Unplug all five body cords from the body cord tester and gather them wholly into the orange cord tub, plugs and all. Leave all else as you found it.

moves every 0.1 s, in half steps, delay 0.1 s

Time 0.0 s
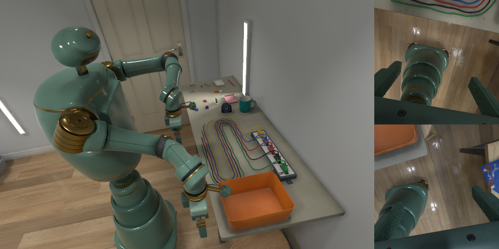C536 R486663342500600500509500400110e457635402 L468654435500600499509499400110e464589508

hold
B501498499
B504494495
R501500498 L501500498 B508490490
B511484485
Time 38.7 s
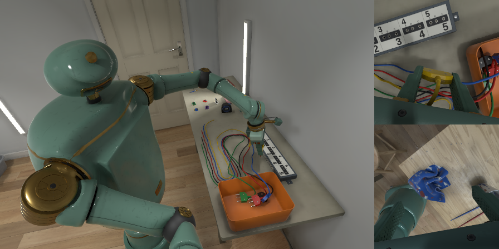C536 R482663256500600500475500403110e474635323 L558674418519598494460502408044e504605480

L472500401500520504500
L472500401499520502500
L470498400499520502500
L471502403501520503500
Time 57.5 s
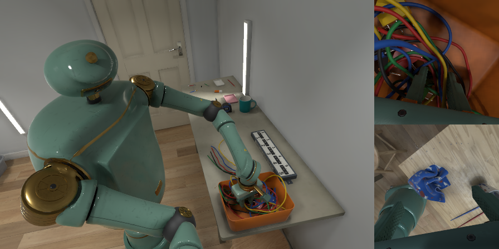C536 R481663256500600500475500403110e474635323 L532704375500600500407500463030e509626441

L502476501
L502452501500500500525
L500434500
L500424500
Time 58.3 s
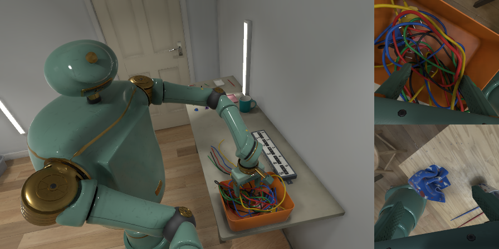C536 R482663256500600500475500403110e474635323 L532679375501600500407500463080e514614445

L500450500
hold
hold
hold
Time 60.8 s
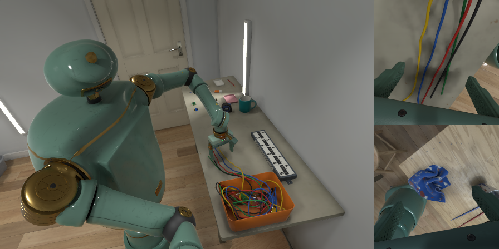C536 R481663256500600500475500403110e474635323 L516693438500600500407500463102e486609498

L499564508
L499550504
L499536502
L500518500
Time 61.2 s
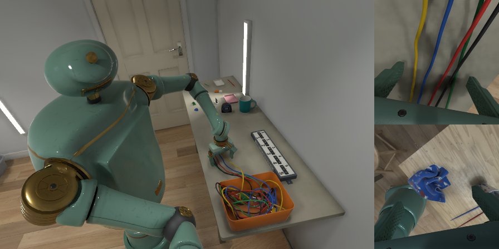C536 R482663256500600500475500403110e474635323 L516707440500600500407500464102e486615495

hold
hold
hold
L498502499
L498504499
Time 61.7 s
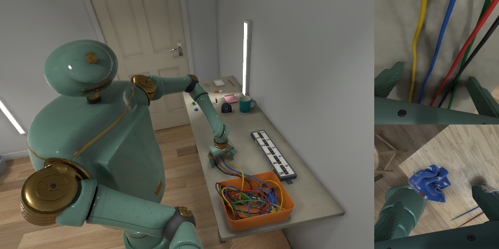C536 R482663256500600500475500403110e474635323 L516710440500600500407500464102e486616495

L500506500
L500506500
L500506500
L499506502
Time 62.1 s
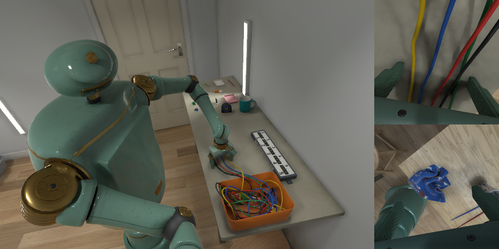C536 R482663256500600500475500403110e474635323 L516711440500600500407500464102e486617494

L500500500
hold
hold
hold
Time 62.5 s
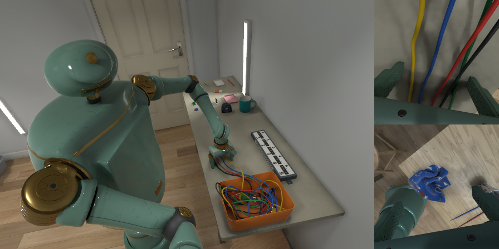C536 R482663256500600500475500403110e474635323 L516711440500600500407500464102e486617494

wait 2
L499498502
L499498502500500500460
L500498500500500500460
L500498500501500498460
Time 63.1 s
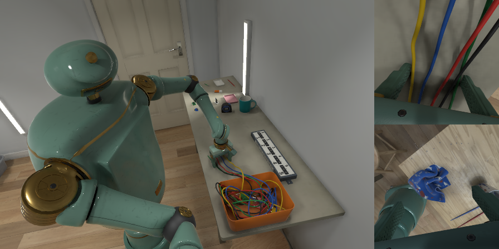C536 R481663256500600500475500403110e474635323 L516711440500600500407500464067e486617495

L500500500501500498460
L500500500500500500460
L498500499500500500476
L500500500
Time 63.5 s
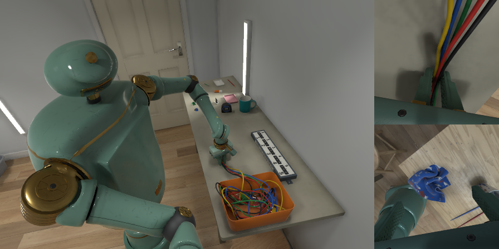C536 R481663256500600500475500403110e474635323 L516711440500600500407500464009e486617494

hold
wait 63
L501456492498496499500
L503412480496492499500
L505400470494492498500
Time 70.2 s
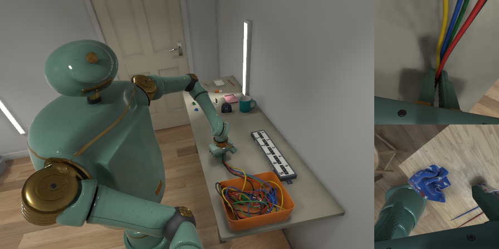C536 R482663256500600500475500403110e474635323 L517704439501600499408501462008e486615496

L511404461494490498500
L522414444493484495500
L535424426490478494500
L543438411488474491500
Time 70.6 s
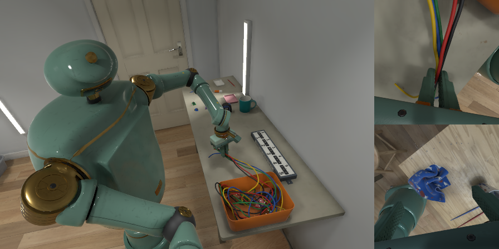C536 R481663256500600500475500403110e474635323 L520684429505600494412502453008e488609496

L546448404487474491500
L549450401487474491500
L548452403487474491500
L548450403487472489500
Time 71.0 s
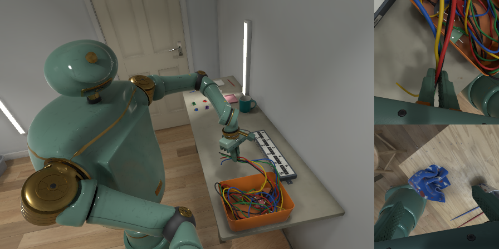C536 R482663256500600500475500403110e474635323 L530673407513598486423501436008e499610485

L545448406487472489500e548484431
L544448408488468487500e544484425
L544448408491460484500e542486413
L544446408492456482500e540478406
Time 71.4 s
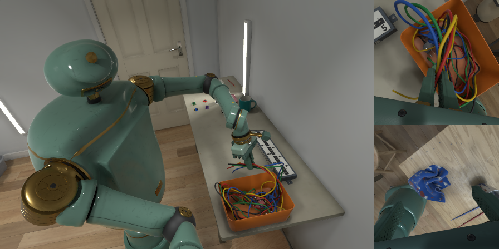C536 R482663256500600500475500403110e474635323 L540661386525595482441500419008e509608469

L542444407492456482500
L541442409492456482500
L538446418493458484500
L521466450495474490500
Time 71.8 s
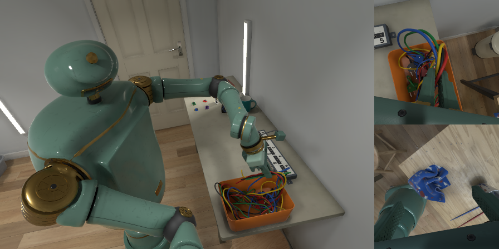C536 R482663256500600500475500403110e474635323 L549649365541590488472500404008e517602447

L506488485
hold
hold
hold
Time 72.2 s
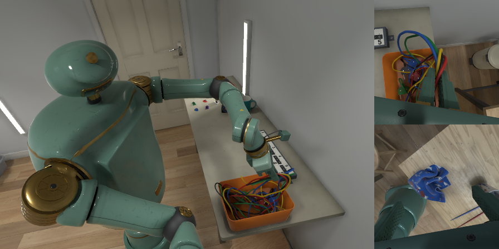C536 R482663256500600500475500403110e474635323 L551646361545589490479500402008e517599439

hold
hold
hold
hold
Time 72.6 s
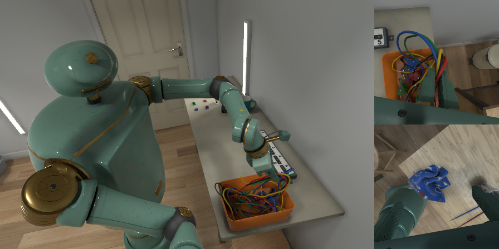C536 R482663256500600500475500403110e474635323 L551646361545589490479500402008e518599439

hold
hold
hold
hold
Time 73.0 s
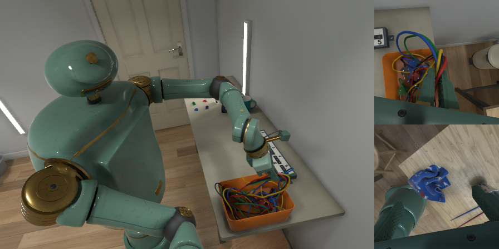C536 R482663256500600500475500403110e474635323 L551646361545589490479500402008e517599439

hold
hold
hold
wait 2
L487536527500484504500
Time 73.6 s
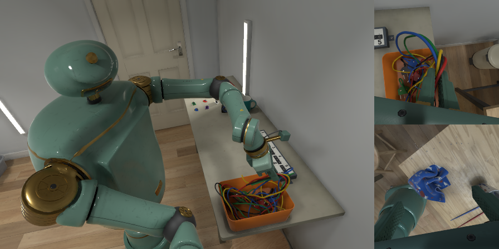C536 R482663256500600500475500403110e474635323 L551646361545589490479500402008e517599439

L474574552501470509500
L469590559501464515500
L468592554501460520500
L467594541500458523500
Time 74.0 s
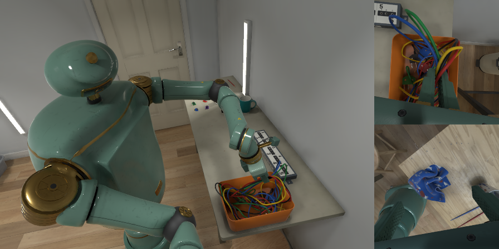C536 R482663256500600500475500403110e474635323 L546662372538593500501499400007e517604444

L466594528496456526500
L469596509493454529500
L471594493489454528500
L476584480490460522500
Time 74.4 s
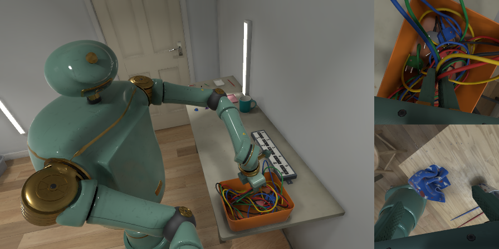C536 R482663256500600500475500403110e474635323 L539684376516599506535500406007e514614443

L481574476489464517500
L484566475491466513500
L487558473492470510523
L492536482494482504500
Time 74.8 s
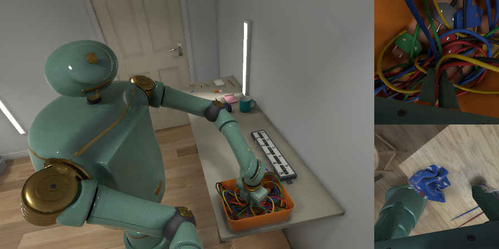C536 R482663256500600500475500403110e474635323 L535701371501600502560501420007e510624437

hold
hold
L500494500500500500520
L500474500
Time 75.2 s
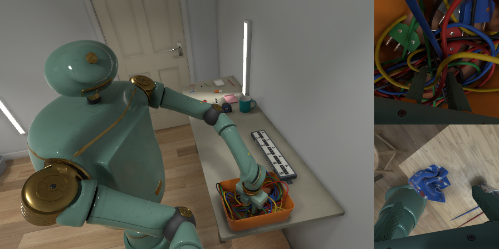C536 R481663256500600500475500403110e474635323 L535703369500600500564500423044e509627434

L500452500500502500520
L500434500
L498424499500500500500
L500418500
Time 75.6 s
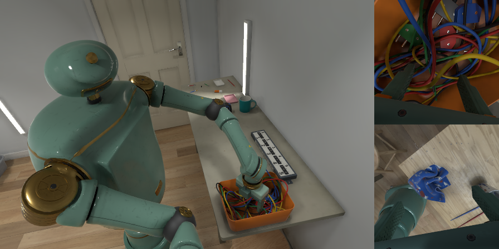C536 R482663256500600500475500403110e474635323 L535692370500600500564500423070e511622437

L500416500
L500416500
L498422499
L498450499
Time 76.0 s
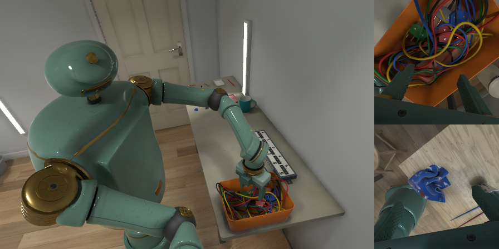C536 R482663256500600500475500403110e474635323 L535674370501600500564500423070e515612439

hold
hold
hold
L516498536500512500475
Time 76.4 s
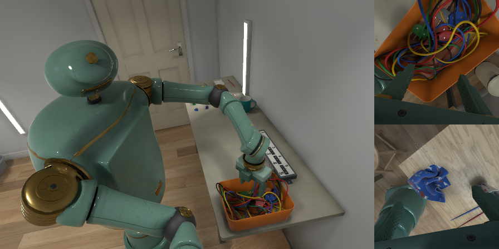C536 R482663256500600500475500403110e474635323 L535670369500600500564500423070e516608440

L535496571500524500500
L542496585500526500500
L542496587500528500500
L541496584500528500500
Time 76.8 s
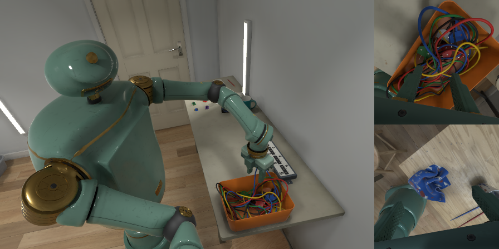C536 R482663256500600500475500403110e474635323 L543669384500600500550500414045e515608450

L538500579500526500500
L532520568502522501500
L525544552502518501500
L513562528
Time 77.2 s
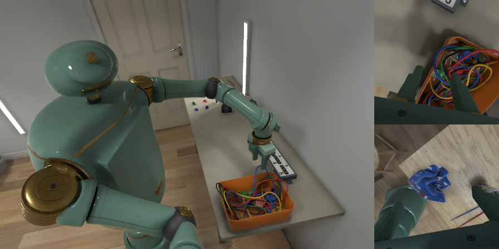C536 R481663256500600500475500403110e474635323 L551672400500600500533500406045e512609461

L505566510500502500460
L500540500501500498460
L498512499501500498469
hold
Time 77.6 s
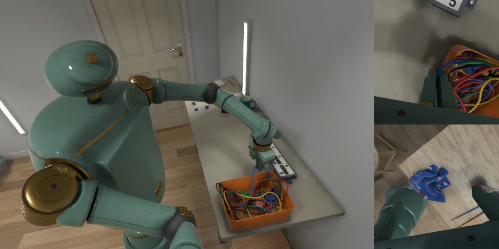C536 R482663256500600500475500403110e474635323 L552683403500600500530500405004e510616461

hold
hold
L494502455500514500500
L491508413500528500500
L488520403500532500500
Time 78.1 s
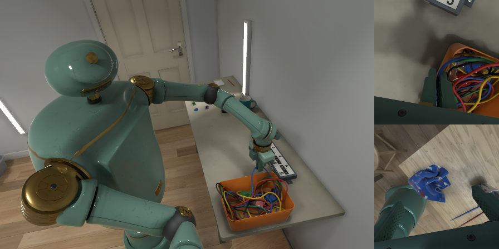C536 R482663257500600500475500403110e474635323 L551684399500600500526500404004e511616458

L489534417498532499500
L490550447498530499500
L491560473499526497500
L492566486499524497500
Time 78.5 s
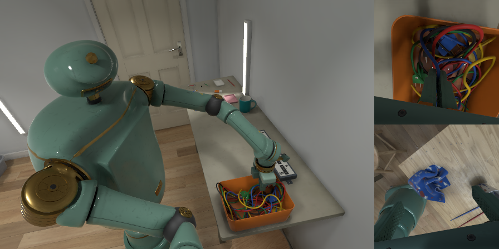C536 R482663256500600500475500403110e474635323 L549691381499600500502500400004e511621442

L492564493500522500526
L495538496500512500500
L498512499
hold
